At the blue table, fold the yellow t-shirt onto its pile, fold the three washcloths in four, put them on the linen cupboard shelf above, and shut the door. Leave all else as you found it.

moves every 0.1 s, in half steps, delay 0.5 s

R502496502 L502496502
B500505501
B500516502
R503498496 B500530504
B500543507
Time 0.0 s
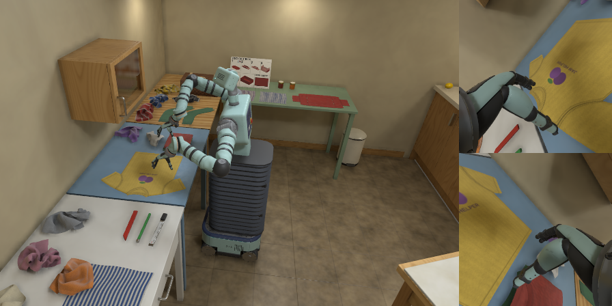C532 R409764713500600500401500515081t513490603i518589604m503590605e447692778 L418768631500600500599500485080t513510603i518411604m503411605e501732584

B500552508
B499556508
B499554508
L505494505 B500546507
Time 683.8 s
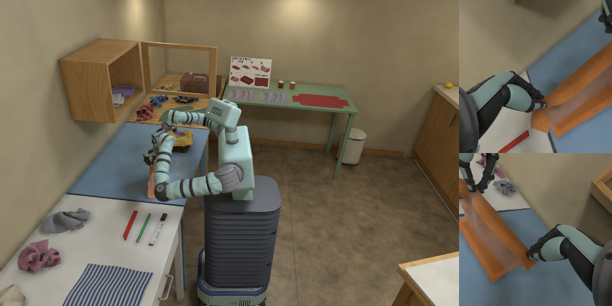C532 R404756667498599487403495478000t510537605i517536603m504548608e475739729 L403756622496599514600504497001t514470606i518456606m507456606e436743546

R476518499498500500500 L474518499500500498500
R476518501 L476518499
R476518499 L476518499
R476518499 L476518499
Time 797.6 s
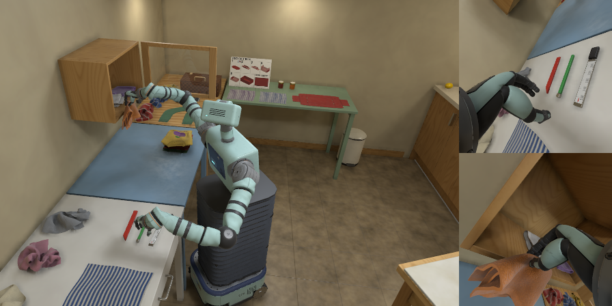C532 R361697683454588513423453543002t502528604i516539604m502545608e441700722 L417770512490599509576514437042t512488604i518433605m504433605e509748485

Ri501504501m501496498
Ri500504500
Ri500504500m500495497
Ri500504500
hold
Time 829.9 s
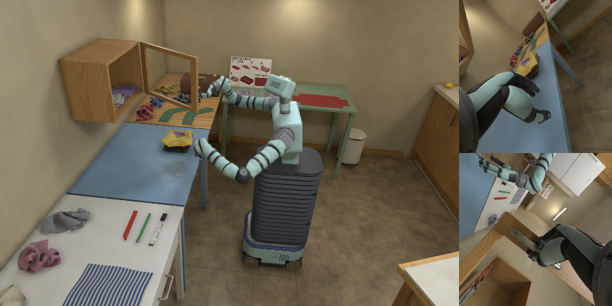C532 R458692713403517484517501401000t512538602i518541605m503537602e525729791 L466771662496599513532514406042t512488604i518433605m504433605e530748591

R470496456500508500500
R471496458500508500500
R473496462500508502500
R476496467500506502500
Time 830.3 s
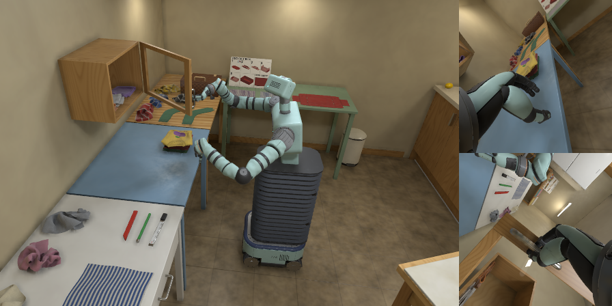C532 R451692703402518490510500400000t512539602i518541605m503537602e520727781 L466771662496599513532514406042t512488604i518433605m504433605e530748591

R482496471502506500500
R487496478
R490496483500504500500
R496496487
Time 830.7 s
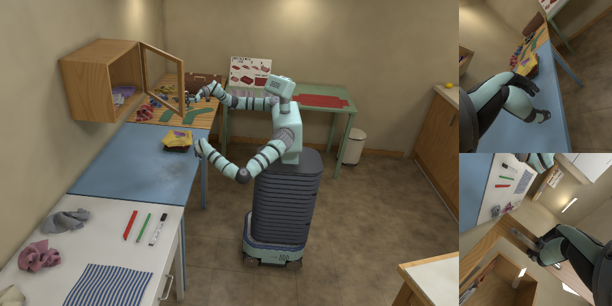C532 R442692695402518496504500400000t512539602i518541605m503537602e517724770 L466771662496599513532514406042t512488604i518433605m504433605e530748591

R501496490
hold
R507496495
hold
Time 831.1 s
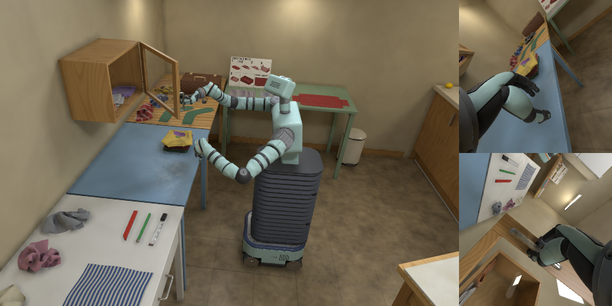C532 R437692690402518500500501400000t512539602i518541605m503537602e516722762 L466771662496599513532514406042t512488604i518433605m504433605e530748591

hold
hold
R508496497
R510496499 B501501500
R510496499 B502502500
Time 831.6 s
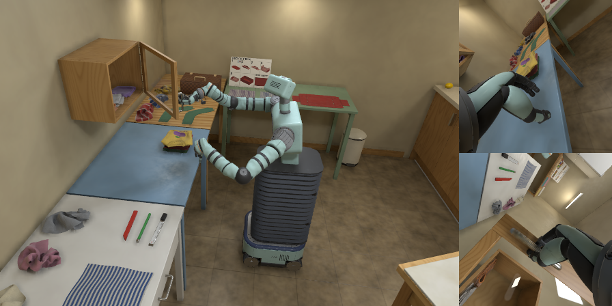C532 R436692689402518501499500400000t512539602i518541605m503537602e516721760 L466771662496599513532514406042t512488604i518433605m504433605e530748591

R510496499 B502503500
R512496502 B502503500
R514496504 B502504500
R515496506 B503504500
R516496504 B504505500
R515496506 B504506500
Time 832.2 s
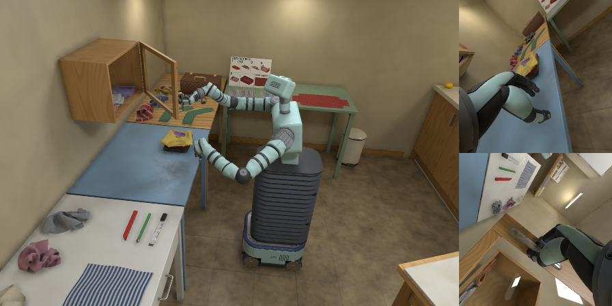C532 R436692689402518501499500400000t512539602i518541605m503537602e515721760 L466771661496599513532514406042t512488604i518433605m504433605e530748591

R515496506 B504506500
R517496508 B505506500
R521496511 B505507500
R521496511 B506508500
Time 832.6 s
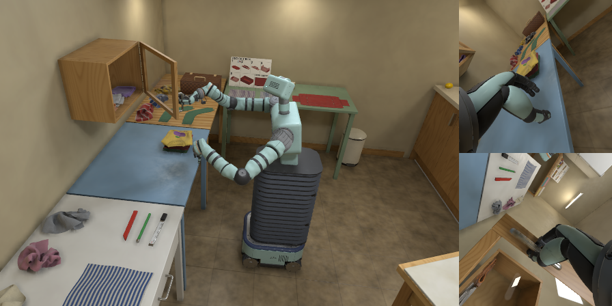C532 R436692689402518501499500400000t512539602i518541605m503537602e514722761 L465770660496599513532514406042t512488604i518433605m504433605e529748589

R521496511 B506508500
R519496511t506529482 B506508500
R522496515 B506509500
R524496515 B507510500
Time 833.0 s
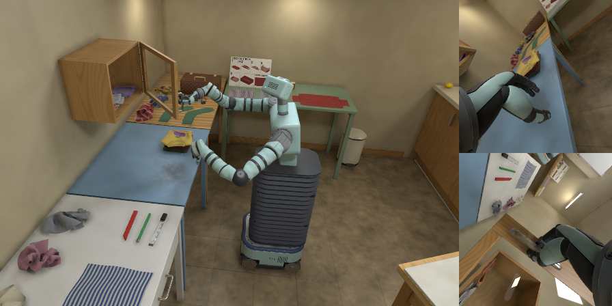C532 R436692689402518501499500400000t512539602i518541605m503537602e512723761 L462771657496599513532514406042t512488604i518433605m504433605e527748587

R522496515 B508510500
R522496515 B508511500
R524496517 B508511500
R526496518 B508511500
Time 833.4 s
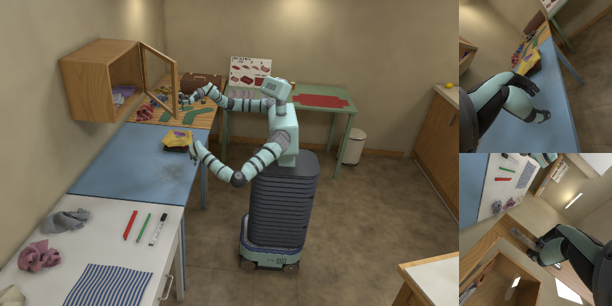C532 R436692689402518501499500400000t512539602i518541605m503537602e510724761 L459771654496599513532514406042t512488604i518433605m504433605e524748584

R526496518 B508511500
R526496520 B508512499
R528496520 B509513500
R526496520 B509513500
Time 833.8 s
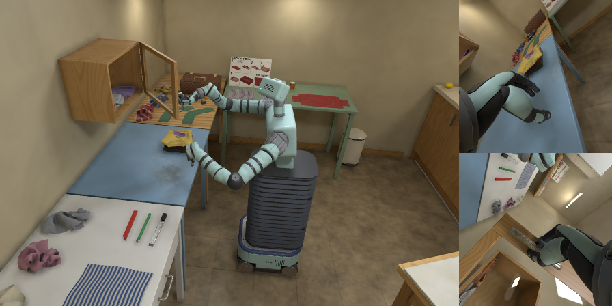C532 R436692689402518501499500400000t512539602i518541605m503537602e507725762 L456771649496599513532514406042t512488604i518433605m504433605e520748579

R526496520 B510513500
R527496522 B510513500
R527496522 B509513500
R529496522 B509513500
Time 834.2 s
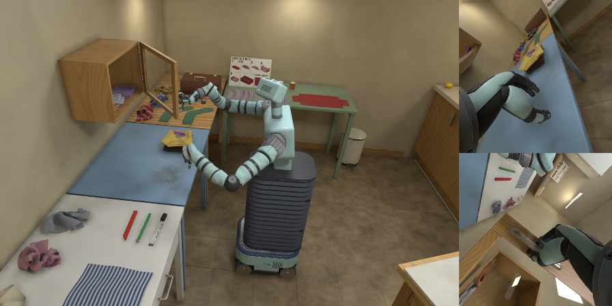C532 R436692689402517501499500400000t512539602i518541605m503537602e505727762 L452771645496599513532514406042t512488604i518433605m504433605e516748575

R529496522 B510513500
R529498522 B510514500
R527496524 B510514500
R527496522e512510520 B510514500
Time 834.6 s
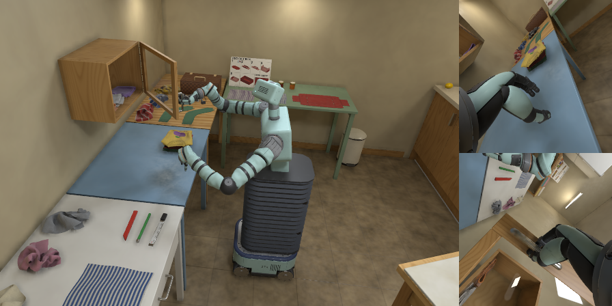C532 R436692689402518501499500400000t512539602i518541605m503537602e502728762 L447771639496599513532514406042t512488604i518433605m504433605e511748569

R529498522 B510514500
R529496524 B510514499
R529496522 B510514499
R529496524 B511514500
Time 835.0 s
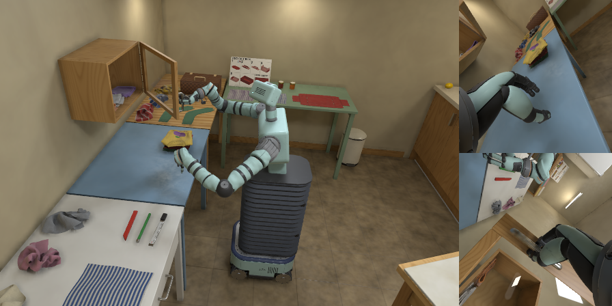C532 R436692689402517501499500400000t511539602i518541605m503537602e501728763 L442771634496599513532514406042t512488604i518433605m504433605e507748564

R527496522 B510514500
R527498522 B510513500
R529496522 B510513500
R527496524 B510514500
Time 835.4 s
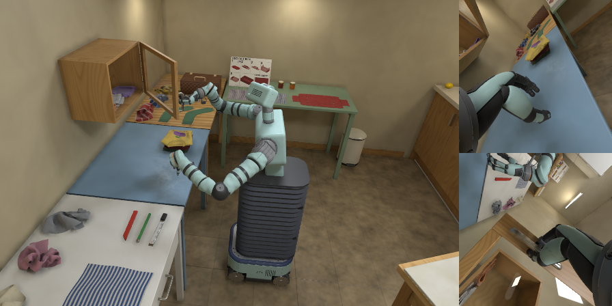C532 R436692689402518501499500400000t512539602i518541605m503537602e499729762 L437771628496599513532514406042t512488604i518433605m504433605e502748558

R527496524 B510514500
R526496520 B509513500
R526498520i497476485 B509512500
R527496522 B509512500
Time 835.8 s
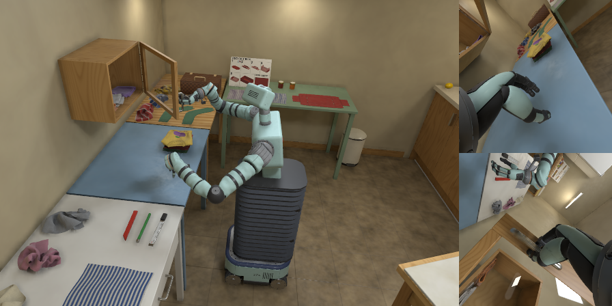C532 R436692689402517501499500400000t511539602i518541605m503537602e498730762 L432771622496599513532514406042t512488604i518433605m504433605e497748552

R527496522 B509513500
R526496520i497478486 B509513500
R524496515i497479487 B509512500
R524496515t507528482 B508511500
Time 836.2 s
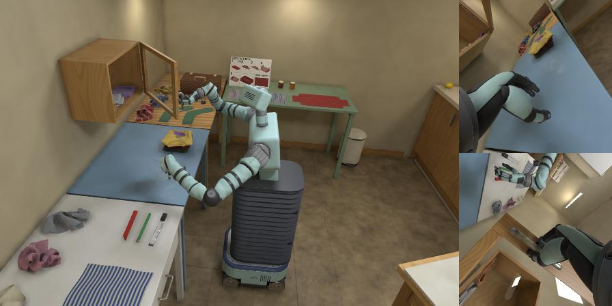C532 R436692689402518501499500400000t511539602i518541605m503537602e498730762 L427771617496599513532514406042t512488604i518433605m504433605e492748546

R524496515 B508511500
R526496516e515508510 B508510500
R522496513 B507510500
R522496513 B507510500
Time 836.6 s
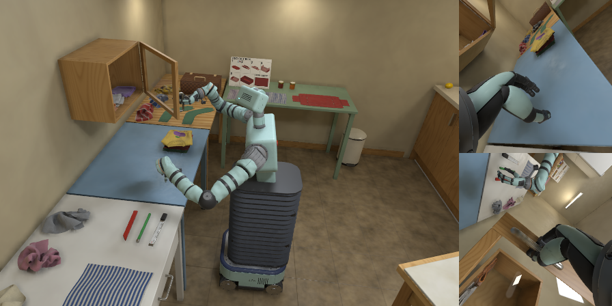C532 R436692690402518501499500400000t511540601i518538604m503537602e499729762 L423771612496599513532514406042t512488604i518433605m504433605e487748541

R522496513 B507509500
R521496511 B506508500
R519496511 B506508500
R521496511 B506508499
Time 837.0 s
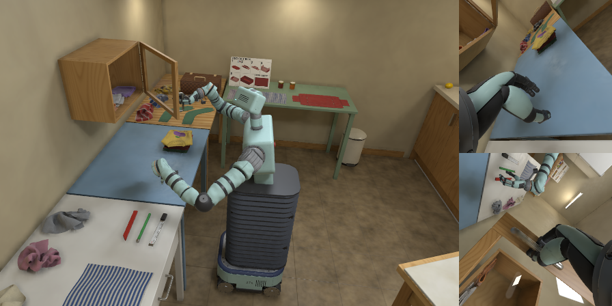C532 R436692690402518501499500400000t511540601i518538604m503537602e499730762 L419770607496599513532514406042t512488604i518433605m504433605e483748537

R517496508 B505508499
R515496506 B505507500
R517496506 B504506500
R517496506 B504505500
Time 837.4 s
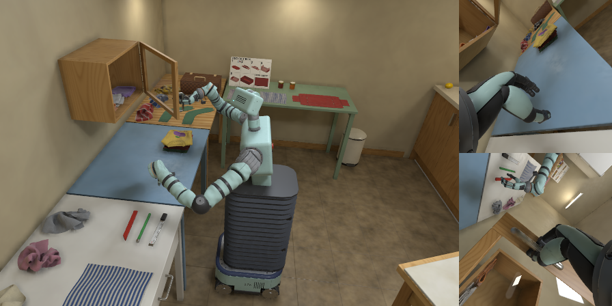C532 R436692690402518501499500400000t511540601i518538604m503537602e500730761 L416771603496599513532514406042t512488604i518433605m504433605e480748533

R515496506 B504505500
R514496504 B503505500
R512496502 B502504500
R512496500 B502503500
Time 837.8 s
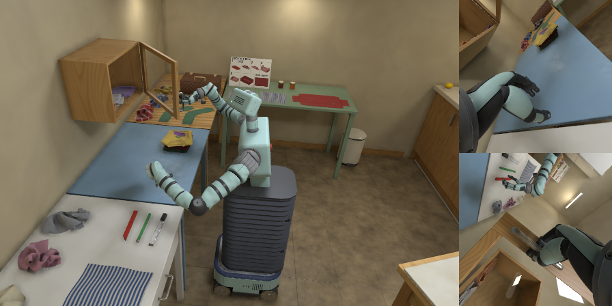C532 R435692690402518501499500400000t511540601i518538604m503537602e501731760 L413771600496599513532514406042t512488604i518433605m504433605e477748530

R512496500 B502502500
B502502500
R508496497
hold
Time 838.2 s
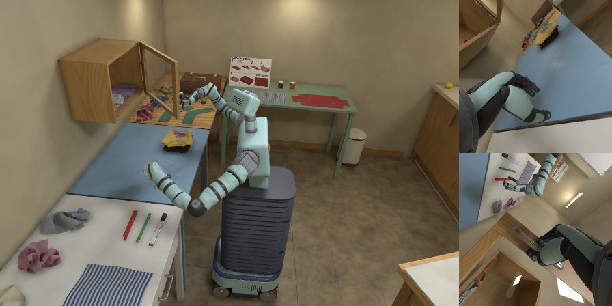C532 R436692690402518501499500400000t511540601i518538604m503537602e502731759 L412771599496599513532514406042t512488604i518433605m504433605e476748528

hold
R508496497t507528481i497480488
hold
hold
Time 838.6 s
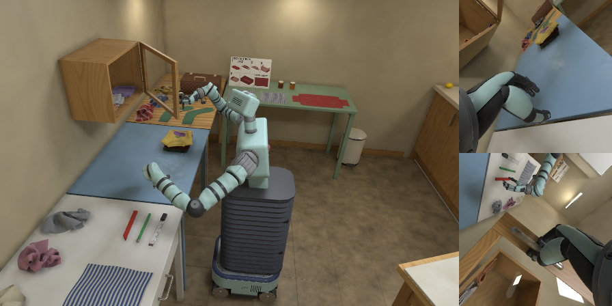C532 R436692690402518501499500400000t511540601i518538604m503537602e502731759 L411770598496599513532514406042t512488604i518433605m504433605e475748527

Ri497479487
Rt507528482
hold
hold
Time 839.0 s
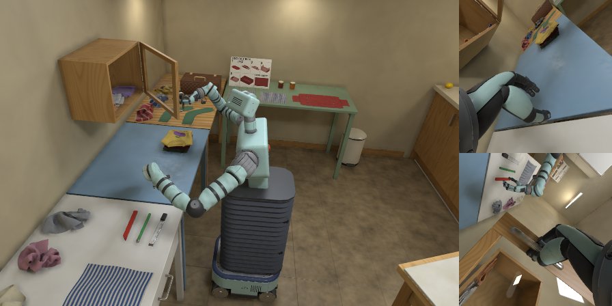C532 R436692690402518501499500400000t511540601i518539604m503537602e503731759 L411770598496599513532514406042t512488604i518433605m504433605e475748527

R503496494
R499496492
R496496487
R490496483500502500500t506527482
R485496478500504502500
R481496473i497479487m502494496
R475496473500504500500
R472496470500506500500
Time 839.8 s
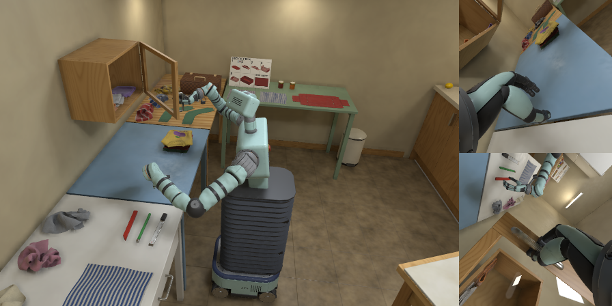C532 R435692689402518501499500400000t511541601i518538604m503537602e502731758 L411770598496599513532514406042t512488604i518433605m504433605e475748527

R466496467502506500500i497479487
R462496465502506500500
R460496466500506500500
R458496466500506500500
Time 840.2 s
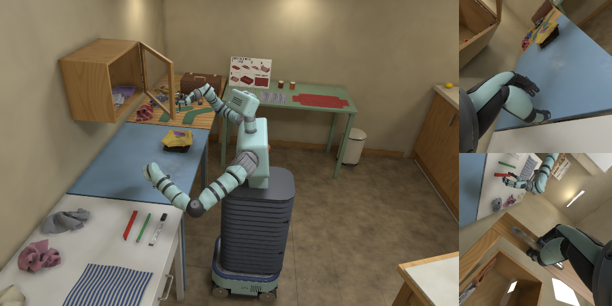C532 R430692686402517503497500400000t511541601i518538604m503537602e497730756 L411771598496599513532514406042t512488604i518433605m504433605e474748527

R456496468500506500500
R456496470500506502500
R456496470502506502500
R453496472502506500500
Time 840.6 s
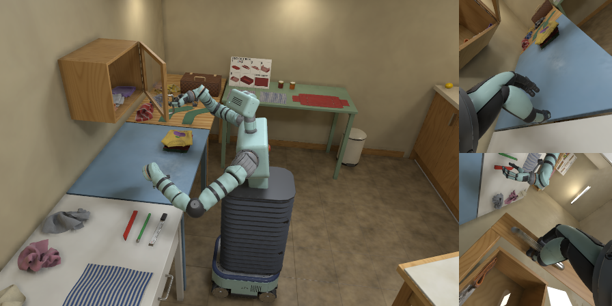C532 R421692680402517508492500400000t511541601i518538604m503537602e489729750 L411771598496599513532514406042t512488604i518433605m504433605e474748527

R453496474500508500500
R453496474500508500500
R453496476500506500500
R453496478500506502500
